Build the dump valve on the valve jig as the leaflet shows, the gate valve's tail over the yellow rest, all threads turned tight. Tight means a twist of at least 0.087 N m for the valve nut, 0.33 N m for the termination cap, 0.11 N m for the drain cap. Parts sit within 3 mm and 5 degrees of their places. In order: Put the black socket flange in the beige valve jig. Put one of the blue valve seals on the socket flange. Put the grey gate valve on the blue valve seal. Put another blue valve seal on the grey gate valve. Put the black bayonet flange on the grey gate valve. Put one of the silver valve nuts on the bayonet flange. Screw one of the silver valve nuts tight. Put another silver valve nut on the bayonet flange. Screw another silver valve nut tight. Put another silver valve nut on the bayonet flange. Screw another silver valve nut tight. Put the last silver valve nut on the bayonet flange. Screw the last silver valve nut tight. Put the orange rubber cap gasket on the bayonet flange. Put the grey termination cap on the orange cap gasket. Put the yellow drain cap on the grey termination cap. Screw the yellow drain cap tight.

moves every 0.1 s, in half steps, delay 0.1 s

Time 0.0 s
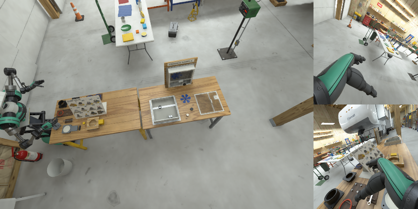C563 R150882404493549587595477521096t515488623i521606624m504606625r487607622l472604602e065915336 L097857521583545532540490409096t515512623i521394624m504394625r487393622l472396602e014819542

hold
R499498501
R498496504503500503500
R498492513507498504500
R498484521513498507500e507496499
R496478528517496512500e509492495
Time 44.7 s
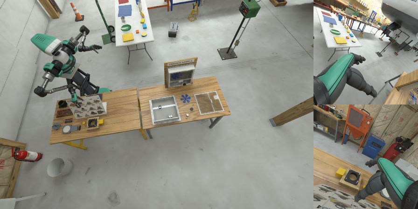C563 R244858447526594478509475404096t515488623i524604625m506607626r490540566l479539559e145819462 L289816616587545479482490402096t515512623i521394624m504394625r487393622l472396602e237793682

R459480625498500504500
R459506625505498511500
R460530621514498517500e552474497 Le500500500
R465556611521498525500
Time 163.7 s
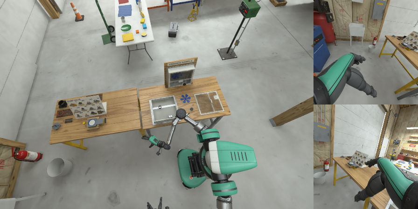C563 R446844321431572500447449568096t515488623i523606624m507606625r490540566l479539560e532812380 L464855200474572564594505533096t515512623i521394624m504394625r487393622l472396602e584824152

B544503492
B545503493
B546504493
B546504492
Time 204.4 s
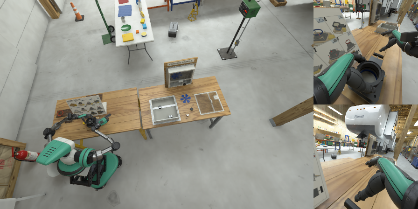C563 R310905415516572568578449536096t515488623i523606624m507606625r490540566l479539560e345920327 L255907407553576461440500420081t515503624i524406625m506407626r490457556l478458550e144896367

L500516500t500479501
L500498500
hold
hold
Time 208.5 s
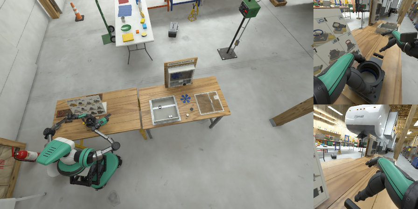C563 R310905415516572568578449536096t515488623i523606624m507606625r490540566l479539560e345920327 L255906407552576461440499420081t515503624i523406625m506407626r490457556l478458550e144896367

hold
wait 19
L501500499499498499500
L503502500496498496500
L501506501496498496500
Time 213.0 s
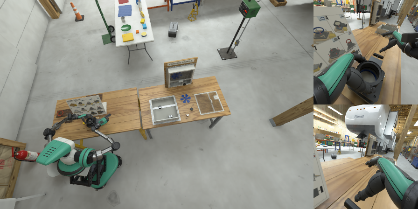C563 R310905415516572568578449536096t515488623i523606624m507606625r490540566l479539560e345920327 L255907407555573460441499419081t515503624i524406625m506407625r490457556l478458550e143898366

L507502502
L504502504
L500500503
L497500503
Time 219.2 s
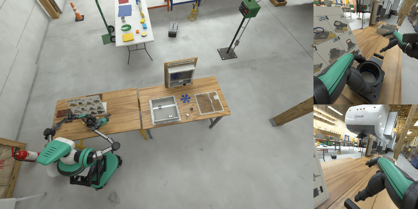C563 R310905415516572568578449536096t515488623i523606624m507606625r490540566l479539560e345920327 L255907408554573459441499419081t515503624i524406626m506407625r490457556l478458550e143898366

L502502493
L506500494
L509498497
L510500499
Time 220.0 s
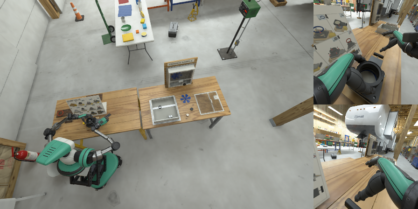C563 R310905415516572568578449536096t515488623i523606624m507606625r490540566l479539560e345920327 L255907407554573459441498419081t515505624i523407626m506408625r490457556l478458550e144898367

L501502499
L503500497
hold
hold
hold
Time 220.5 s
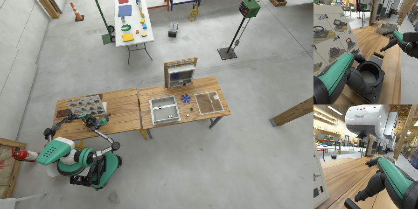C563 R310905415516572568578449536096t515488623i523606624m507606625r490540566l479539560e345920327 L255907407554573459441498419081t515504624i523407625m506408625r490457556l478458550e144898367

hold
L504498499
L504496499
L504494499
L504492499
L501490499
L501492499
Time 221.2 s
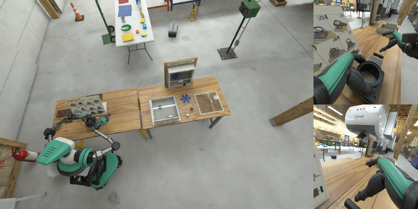C563 R310905415516572568578449536096t515488623i523606624m507606625r490540566l479539560e345920327 L255907407554573459441498419081t515504624i523407625m506408625r490457556l478458550e144898367

L500494500
hold
hold
hold
hold
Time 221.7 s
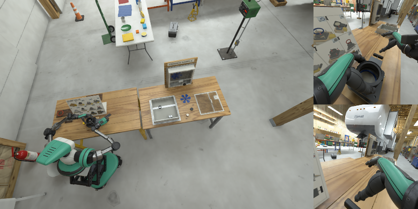C563 R310905415516572568578449536096t515488623i523606624m507606625r490540566l479539560e345920327 L255906407554573459441499419081t515504624i523407625m506408625r490457556l478458550e144898367

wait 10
Lt501478501i500513501
hold
hold
hold
hold
hold
hold
hold
hold
hold
Lt503478501
L500500500500502500500
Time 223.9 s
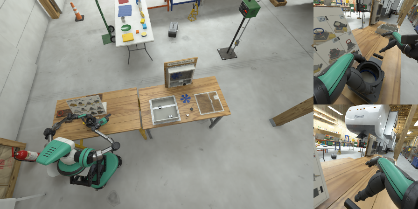C563 R310905415516572568578449536096t515488623i523606624m507606625r490540566l479539560e345920327 L255906407554573459441499419081t514503624i524406625m506407625r490457556l478458550e144898367

L500504500
L501506501
L500508500501502499500
L501510499
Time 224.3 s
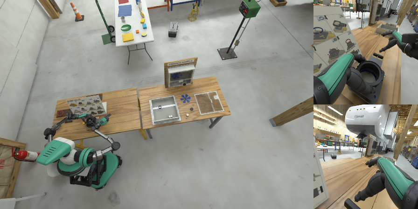C563 R310905415516572568578449536096t515488623i523606624m507606625r490540566l479539560e345920327 L255907408554573459440499420081t515503624i524406625m506407625r490457556l478458550e144898367

L500514497
L500498500500500500500
L500498500499500501500
hold
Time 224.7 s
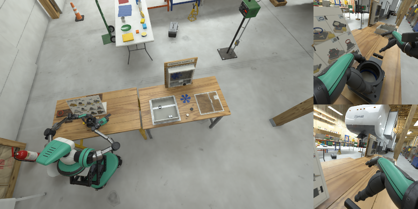C563 R310905415516572568578449536096t515488623i523606624m507606625r490540566l479539560e345920327 L255907408554573459440500420081t516503624i524406625m507407625r490457556l478458550e144899367

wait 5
L501500499
hold
L501500501
L500502503
L497502503t500479501m499506501
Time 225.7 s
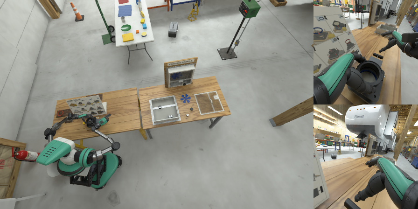C563 R310905415516572568578449536096t515488623i523606624m507606625r490540566l479539560e345920327 L255907408554573459440500420081t516503624i524406625m506407625r490457556l478458550e144899367

L496502498
L496500496
L497502494
L500502494
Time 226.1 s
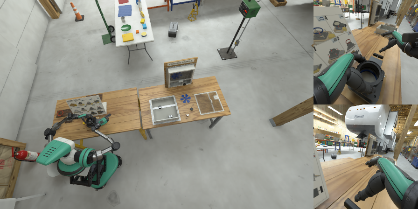C563 R310905415516572568578449536096t515488623i523606624m507606625r490540566l479539560e345920327 L255907407554573459440500420081t515503624i524406625m506407625r490457556l478458550e144899366

L503502494
L506502497
L508502500
L507502502
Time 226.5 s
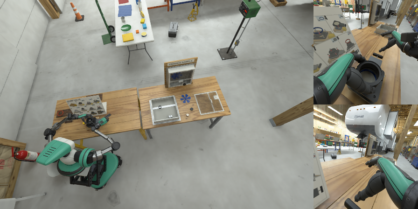C563 R310905415516572568578449536096t515488623i523606624m507606625r490540566l479539560e345920327 L255907407554573459440500420081t515503624i524406625m506407625r490457556l478458550e144899367

L504502504
L498502504
L497502500
L496500498
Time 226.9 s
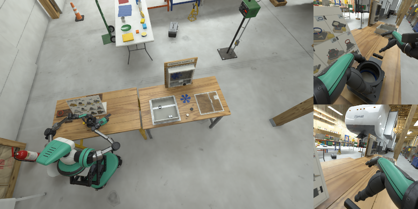C563 R310905415516572568578449536096t515488623i523606624m507606625r490540566l479539560e345920327 L256907408554573459440500420081t515503624i524406625m506407625r490457556l478458550e145899367

hold
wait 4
L500498500
L500496500
L500494500
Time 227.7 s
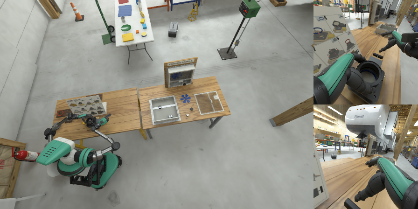C563 R310905415516572568578449536096t515488623i523606624m507606625r490540566l479539560e345920327 L255907408554573459440499420081t515503624i524406625m506407625r490457556l478458550e144899367

hold
L501494499
hold
hold
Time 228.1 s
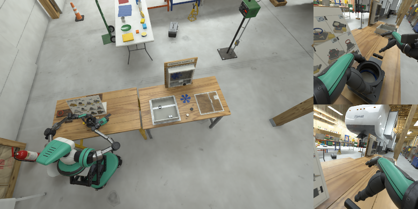C563 R310905415516572568578449536096t515488623i523606624m507606625r490540566l479539560e345920327 L255906407554573459440499420081t514503624i524406625m506407626r490457556l478458550e144899367

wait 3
L499498499t503479502i498514501m501507500
hold
hold
L500498500
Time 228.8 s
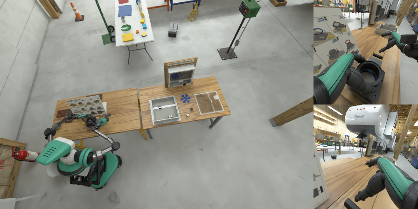C563 R310905415516572568578449536096t515488623i523606624m507606625r490540566l479539560e345920327 L255906407554573459440499420081t516503624i523406625m506407626r490457556l478458550e144899367

hold
hold
Lt500479501
hold
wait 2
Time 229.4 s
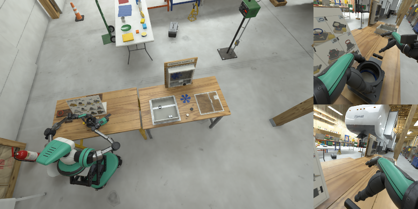C563 R310905415516572568578449536096t515488623i523606624m507606625r490540566l479539560e345920327 L255906407554573459440499420081t515503625i523406625m506407626r490457556l478458550e144899367

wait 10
L499500499499498501500
L499502499
L499506499500498503500
L499510499
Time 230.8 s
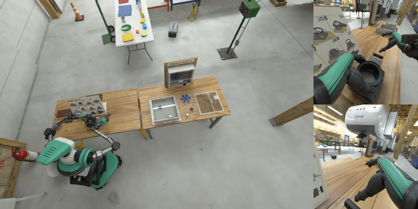C563 R310905415516572568578449536096t515488623i523606624m507606625r490540566l479539560e345920327 L255906407554573459441498420081t515503625i523406625m506407626r490457556l478458550e144898367

L499512499
L499514499
L500498500
hold
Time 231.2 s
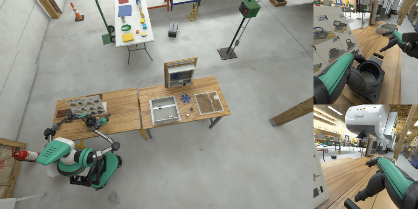C563 R310905415516572568578449536096t515488623i523606624m507606625r490540566l479539560e345920327 L255907407554574460441499419081t516503625i524406625m507407625r490457556l478458550e144899367

hold
hold
hold
hold
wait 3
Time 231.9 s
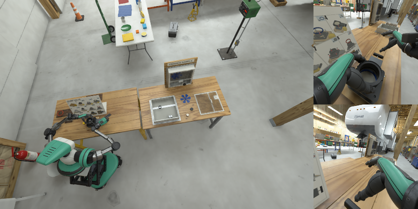C563 R310905415516572568578449536096t515488623i523606624m507606625r490540566l479539560e345920327 L255907407554574459441498419081t515503624i524406625m506407626r490457556l478458550e144899367

L501502501
L500502503
L497502503
L496500501
L494500497
L497502494
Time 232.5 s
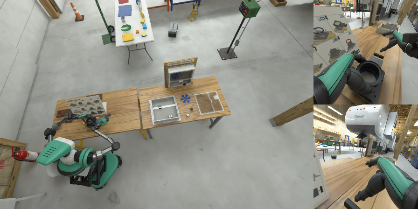C563 R310905415516572568578449536096t515488623i523606624m507606625r490540566l479539560e345920327 L255907408554574459441499419081t515503624i524406625m507407626r490457556l478458550e144899367

L502502493
hold
L507498496t503479501i500515501
L509500497
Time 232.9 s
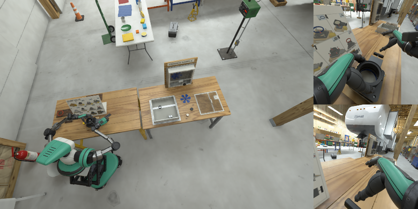C563 R310905415516572568578449536096t515488623i523606624m507606625r490540566l479539560e345920327 L254907407554574459441498419081t514503624i523406625m506407626r490457556l478458550e144899366

L508500500
L507500502
L506500500i499513500m500505499
L504500499
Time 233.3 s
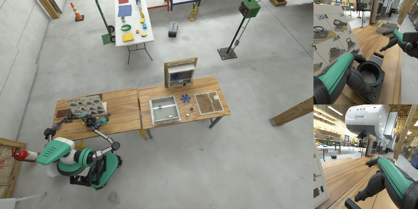C563 R310905415516572568578449536096t515488623i523606624m507606625r490540566l479539560e345920327 L254907408553574459441498419081t515505624i524407626m506408626r490457556l478458550e144899367

L503500497
hold
L503500497
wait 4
L504498499
L504496499
L504494499
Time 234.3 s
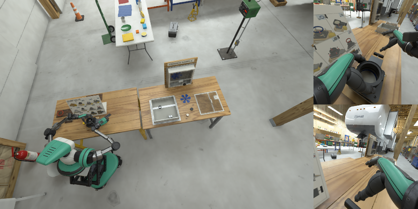C563 R310905415516572568578449536096t515488623i523606624m507606625r490540566l479539560e345920327 L254907407553574459441498419081t515504624i523407625m506408625r490457556l478458550e144899367

L503492497
L501492499
L501492499
L500494500
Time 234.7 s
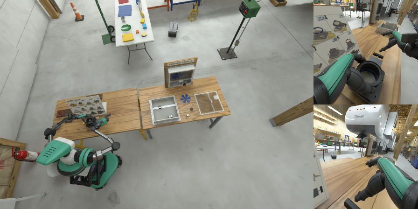C563 R310905415516572568578449536096t515488623i523606624m507606625r490540566l479539560e345920327 L255906407553574459441498419081t515504624i523407625m506408625r490457556l478458550e144899367

hold
hold
L500498500
hold
hold
hold
hold
Lt501478501i499513501m500505500
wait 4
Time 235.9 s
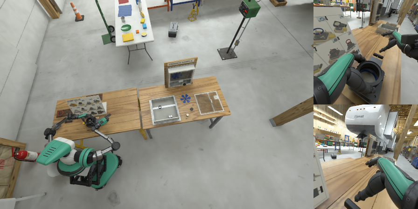C563 R310905415516572568578449536096t515488623i523606624m507606625r490540566l479539560e345920327 L255906407553574459441498419081t515503624i523406625m506407625r490457556l478458550e144898367

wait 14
L500500500499502499500
L501504501
L501508501499502499500
L500510500
L499510499
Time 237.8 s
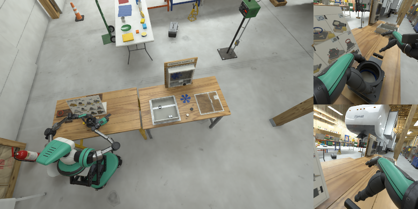C563 R310905415516572568578449536096t515488623i523606624m507606625r490540566l479539560e345920327 L255907408554573458440498420081t515503624i524406625m506407625r490457556l478458550e145899367

L500514500500500500500
L500500500t500479501m500507500
hold
hold
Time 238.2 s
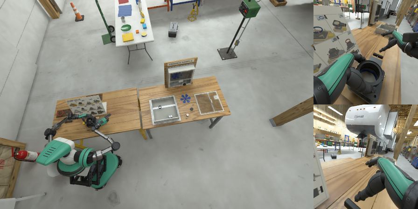C563 R310905415516572568578449536096t515488623i523606624m507606625r490540566l479539560e345920327 L255907408554573458440499420081t516503624i524406625m506407625r490457556l478458550e145900367

hold
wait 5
L501500501
hold
L500500503
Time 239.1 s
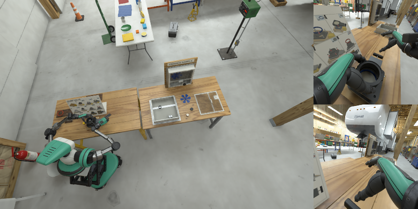C563 R310905415516572568578449536096t515488623i523606624m507606625r490540566l479539560e345920327 L255907408554573458440498420081t515503624i524406625m506407625r490457556l478458550e145900367

L497500503
L496502501
L494502497
L497500494
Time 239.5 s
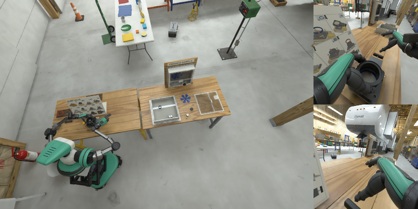C563 R310905415516572568578449536096t515488623i523606624m507606625r490540566l479539560e345920327 L255907408554573458440499420081t515503624i524406625m506407625r490457556l478458550e145900367

L502500493
L504502493
L507502496
L507500499t503480501i498514501
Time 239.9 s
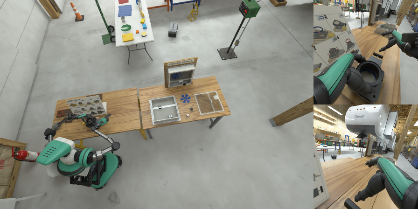C563 R310905415516572568578449536096t515488623i523606624m507606625r490540566l479539560e345920327 L255907407554573458440499420081t514503624i524406625m506407625r490457556l478458550e144900367

L508500503
L506502503
L500502503
hold
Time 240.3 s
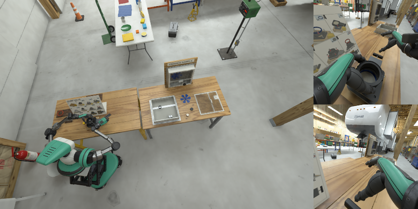C563 R310905415516572568578449536096t515488623i523606624m507606625r490540566l479539560e345920327 L256907408554573458440499420081t515504624i524406625m506407625r490457556l478458550e145900367

L497500500
L499500499
L499500499
hold
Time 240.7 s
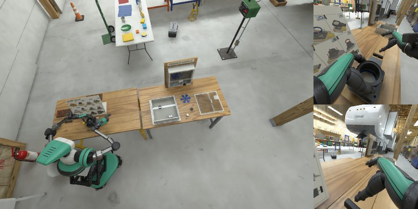C563 R310905415516572568578449536096t515488623i523606624m507606625r490540566l479539560e345920327 L255907408554573458440499420081t515503624i524406625m506407625r490457556l478458550e145900367

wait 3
L500498500
L500496500
L500494500
L500494500
L499492499
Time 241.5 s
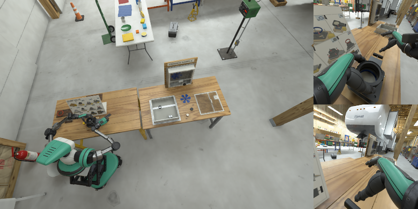C563 R310905415516572568578449536096t515488623i523606624m507606625r490540566l479539560e345920327 L255907408554573458440498420081t515503624i524406625m506407625r490457556l478458550e145900367

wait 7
Lt501479501m501506500
hold
hold
hold
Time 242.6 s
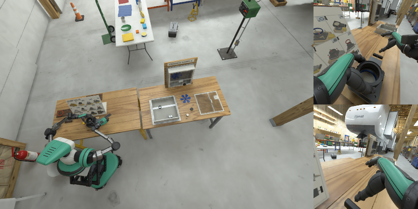C563 R310905415516572568578449536096t515488623i523606624m507606625r490540566l479539560e345920327 L255906408554573458440498420081t515503624i523406625m506407625r490457556l478458550e145899367

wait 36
L499500499
hold
L497504500
L497506500
L499508499
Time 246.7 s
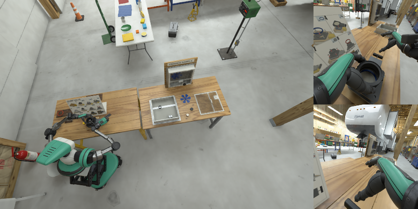C563 R310905415516572568578449536096t515488623i523606624m507606625r490540566l479539560e345920327 L255906408554573458440498420081t515503624i523406625m506407625r490457556l478458550e145899367

L499508499
L500510500
L500512500
L500500500500500500500
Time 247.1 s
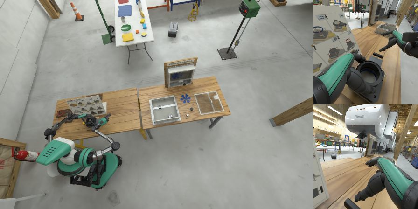C563 R310905415516572568578449536096t515488623i523606624m507606625r490540566l479539560e345920327 L254908407554573458440499420081t516504624i524407626m507408625r490457556l478458550e144900366

L501494501
hold
hold
hold
